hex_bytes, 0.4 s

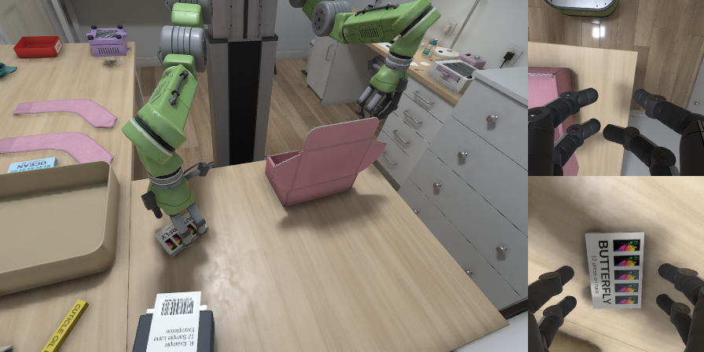R -151 518 341, 0 100 1, 73 1 -69, 86, tips 18 -51 147, 18 52 147, -18 53 147, -18 -53 147. L 356 405 665, 0 100 0, 93 0 37, 35, tips 18 25 147, 18 -26 146, -18 -25 146, -18 -5 136. Base. Camera 566, 6 71 70, 100 -8 0

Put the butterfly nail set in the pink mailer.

7FC7F996B80080080065F80080E8018007C17FF8007CA7FF80083C7FF800800800800800800B78800800800800800800800800800800800800800800800
